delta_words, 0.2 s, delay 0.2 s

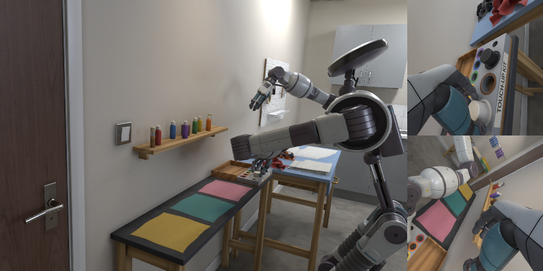R 335 175 1913, -37 91 20, -47 0 -89, 58, tips 21 18 153, 30 97 154, 6 97 154. L 375 573 1843, -38 92 -10, 30 2 -95, 50, tips 22 -22 153, 30 -93 155, 5 -92 155. Base. Camera 1437, 1 19 98, 100 -6 0

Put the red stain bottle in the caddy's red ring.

R right 0 open 1t500500500i500501500 L up 2 open 5t500503500i500498500m500497500 B500500500
